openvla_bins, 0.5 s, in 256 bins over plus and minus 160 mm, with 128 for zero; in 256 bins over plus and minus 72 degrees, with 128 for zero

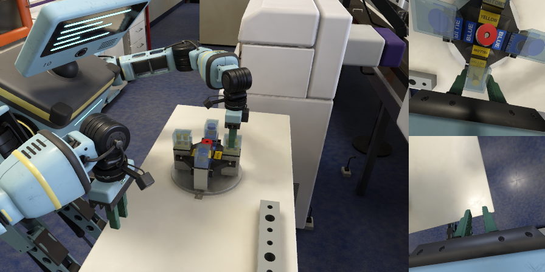R -185 177 733, -1 85 52, -25 50 -83, 25. L 92 13 1108, -1 85 52, 17 -51 84, 43. Base. Camera 727, 1 -86 -52

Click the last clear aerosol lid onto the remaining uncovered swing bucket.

128 128 128 128 128 128 58 129 128 129 128 128 128 77 128 128 128
